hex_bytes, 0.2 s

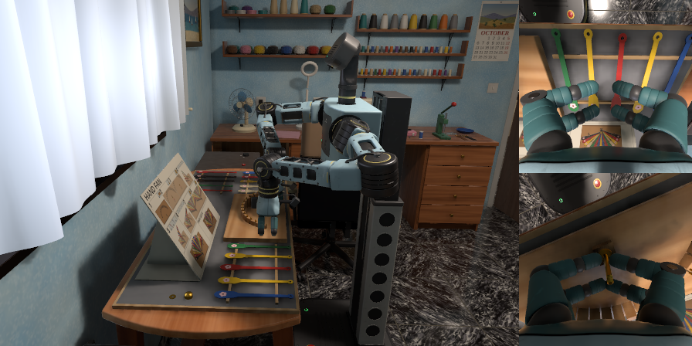R 53 624 1353, -5 99 -13, -37 -14 -92, 7, tips 19 -12 111, 19 12 109, -19 7 108, -19 -7 108. L 28 549 1016, 0 100 0, -3 0 -100, 14, tips 19 15 109, 19 -15 109, -19 -15 109, -19 15 109. Base. Camera 662, 0 32 95, 100 -1 0

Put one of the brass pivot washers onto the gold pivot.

800800800800800800FFF80080080080082781D800800800800800800800800800800800800DF7800800800800800800800800800800800800800800800
